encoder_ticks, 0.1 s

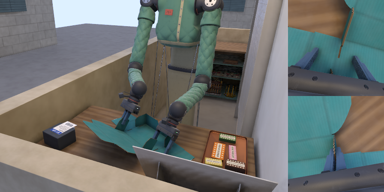R joints 27 -1 -37 76 -12 -80 56, 861 38 66, 51 -19 -84, -33 -94 1, 4. L joints 20 6 2 76 19 -65 -26, 900 289 18, 52 -19 -83, -35 -94 0, 89. Torso joints 944. Base. Camera 1795 710 709, -80 -46 -39, -51 86 2
2355,2036,1630,2916,1907,1137,2685,4,2273,2113,2069,2914,2263,1307,1753,89,944,0,0,2048

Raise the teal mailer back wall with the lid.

2337,2036,1625,2931,1912,1138,2680,5,2268,2108,2072,2902,2261,1340,1754,90,942,0,0,2048
